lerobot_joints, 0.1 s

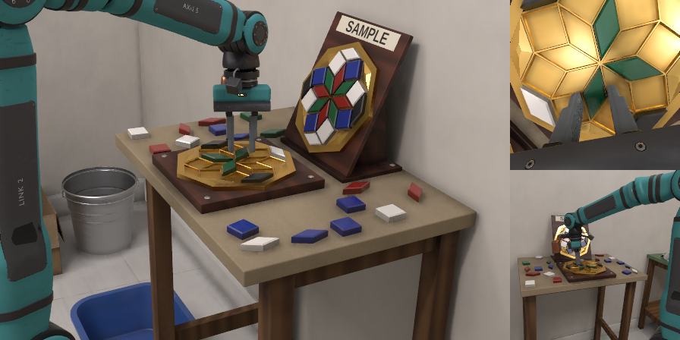R joints -24 -1 114 -6 75 -40, 556 196 49, -6 -14 -99, -91 41 0, 31. Camera -67 -995 579, 44 80 -40, 88 -48 1
{"j1.pos": -24.0, "j2.pos": -1.5, "j3.pos": 113.5, "j4.pos": -6.1, "j5.pos": 74.5, "j6.pos": -39.7, "grip.pos": 28}

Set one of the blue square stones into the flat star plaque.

{"j1.pos": -26.6, "j2.pos": -0.2, "j3.pos": 110.1, "j4.pos": -5.2, "j5.pos": 75.8, "j6.pos": -41.1, "grip.pos": 28}
